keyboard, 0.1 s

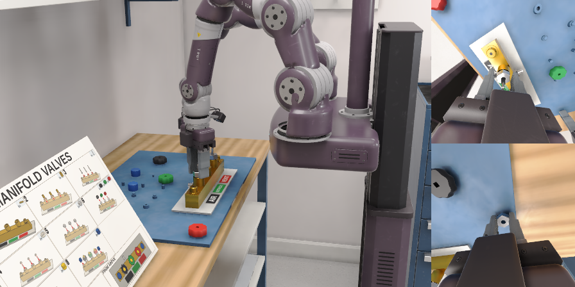R -84 560 1710, 0 100 0, 24 0 97, 27. L -54 494 1335, 0 100 0, -59 0 81, 38. Base. Camera 590, -1 30 95, 100 2 0

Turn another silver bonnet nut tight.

R> x4
